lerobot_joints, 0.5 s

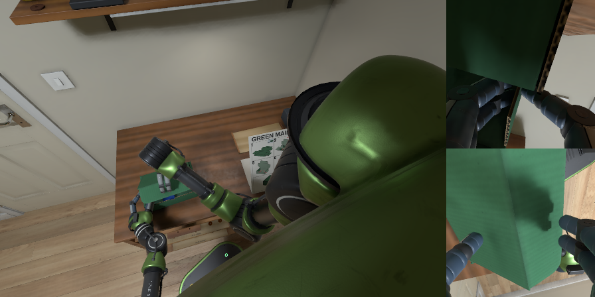R joints -19 3 115 -16 -93 -137, 475 -84 984, -12 19 -97, -89 42 19, 81, tips 0 -50 145, 12 48 147, -12 48 147. L joints -33 -12 82 -99 -41 23, 527 15 902, 84 -53 -9, 52 84 -15, 0, tips 0 8 145, 12 -7 146, -12 -9 146. Torso joints 717. Base. Head -41 57. Camera 84 -45 1709, 40 -36 -84, -66 -75 0
{"right_j1.pos": -19.1, "right_j2.pos": 3.1, "right_j3.pos": 115.2, "right_j4.pos": -15.8, "right_j5.pos": -92.6, "right_j6.pos": -137.1, "right_grip.pos": 64, "right_thumb_x.pos": 0.0, "right_thumb_y.pos": -49.8, "right_thumb_z.pos": 145.3, "right_index_x.pos": 11.5, "right_index_y.pos": 48.3, "right_index_z.pos": 146.8, "right_middle_x.pos": -11.5, "right_middle_y.pos": 48.4, "right_middle_z.pos": 146.5, "left_j1.pos": -33.5, "left_j2.pos": -12.3, "left_j3.pos": 82.2, "left_j4.pos": -99.2, "left_j5.pos": -41.2, "left_j6.pos": 23.4, "left_grip.pos": 0, "left_thumb_x.pos": 0.0, "left_thumb_y.pos": 8.2, "left_thumb_z.pos": 144.6, "left_index_x.pos": 11.5, "left_index_y.pos": -7.0, "left_index_z.pos": 146.4, "left_middle_x.pos": -11.5, "left_middle_y.pos": -9.4, "left_middle_z.pos": 146.0, "t1.pos": 717.2, "forward.pos": 0.0, "left.pos": 0.0, "turn_left.pos": 0.0, "pan.pos": -41.3, "tilt.pos": 57.3}

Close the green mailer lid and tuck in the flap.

{"right_j1.pos": -18.2, "right_j2.pos": 2.9, "right_j3.pos": 113.5, "right_j4.pos": -14.6, "right_j5.pos": -91.4, "right_j6.pos": -137.6, "right_grip.pos": 64, "right_thumb_x.pos": 0.0, "right_thumb_y.pos": -50.2, "right_thumb_z.pos": 145.3, "right_index_x.pos": 11.5, "right_index_y.pos": 48.0, "right_index_z.pos": 146.7, "right_middle_x.pos": -11.5, "right_middle_y.pos": 48.7, "right_middle_z.pos": 146.5, "left_j1.pos": -35.3, "left_j2.pos": -18.5, "left_j3.pos": 88.1, "left_j4.pos": -96.0, "left_j5.pos": -42.5, "left_j6.pos": 21.4, "left_grip.pos": 13, "left_thumb_x.pos": 0.0, "left_thumb_y.pos": 19.7, "left_thumb_z.pos": 144.7, "left_index_x.pos": 11.5, "left_index_y.pos": -18.4, "left_index_z.pos": 146.3, "left_middle_x.pos": -11.5, "left_middle_y.pos": -19.7, "left_middle_z.pos": 146.0, "t1.pos": 717.2, "forward.pos": 0.0, "left.pos": -0.1, "turn_left.pos": 0.0, "pan.pos": -41.3, "tilt.pos": 57.3}
